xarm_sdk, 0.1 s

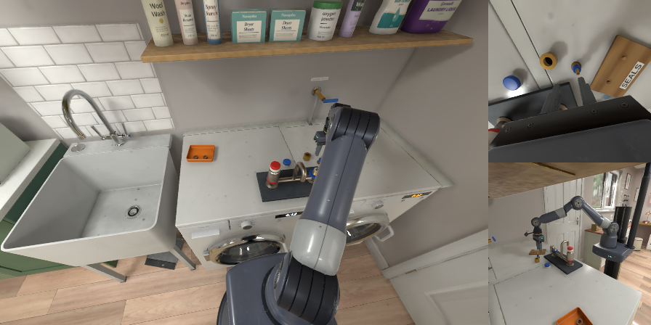R 577 -339 88, 0 0 -100, -4 -100 0, 35. Camera 19 139 722, 66 -11 -75, -17 -99 0
arm.set_servo_cartesian([577.1, -338.7, 87.9, -179.8, 0.1, -2.2])
arm.set_gripper_position(271)

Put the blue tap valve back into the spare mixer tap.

arm.set_servo_cartesian([584.1, -358.2, 77.0, -180.1, -0.1, -2.4])
